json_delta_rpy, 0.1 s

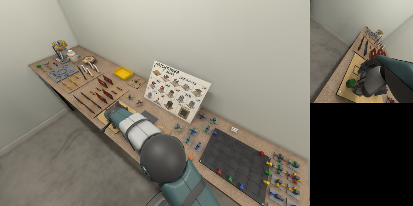R 18 709 66, 1 2 -100, -5 100 2, 37, tips 15 21 124, 24 73 125, 6 73 125. Base. Head 52 50. Camera -13 234 732, 39 51 -77, 79 -61 0

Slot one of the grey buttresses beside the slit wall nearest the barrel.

{"arm": {"position": {"x": 4.7, "y": -16.9, "z": 4.1}, "rotation": {"roll": -0.3, "pitch": 1.2, "yaw": -2.3}, "grip": 0.21, "thumb": {"thumb_x": 0.0, "thumb_y": 5.0, "thumb_z": 0.0}, "index": {"index_x": 0.0, "index_y": -6.0, "index_z": 0.0}, "middle": {"middle_x": 0.0, "middle_y": -6.0, "middle_z": 0.0}}}
